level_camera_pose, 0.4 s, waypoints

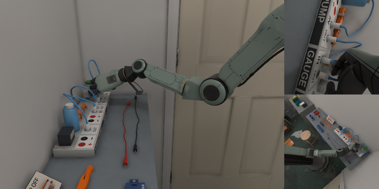R -220 397 1050, -55 48 69, -78 0 -62, 8, tips 22 37 129, 24 76 131, 8 52 89, -13 48 80. Base. Camera 467, 0 37 93, 100 0 0
R445599512445548569422500438008t500500500i500500500m500500500r500500500 B500500500

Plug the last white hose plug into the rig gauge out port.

R445599512445548569422500438002t500504500i500495500m500500501
